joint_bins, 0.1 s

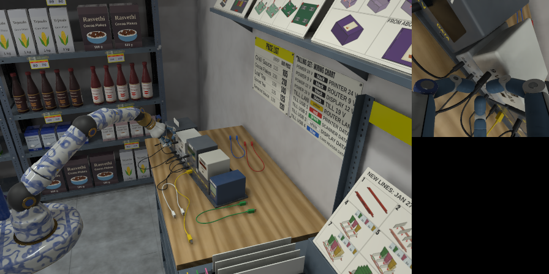R joints -19 51 21 59 -53 46 120, 745 282 967, 65 -3 -76, 34 -89 32, 20, tips 0 -18 133, 15 9 132, -16 9 133. Torso joints 478. Base. Camera 261 -1183 1790, 38 80 -46, 90 -43 -2

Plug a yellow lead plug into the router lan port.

129 126 132 124 134 137 121 34 128 128 128 128 128 128 128 128 128 128 128 128 128
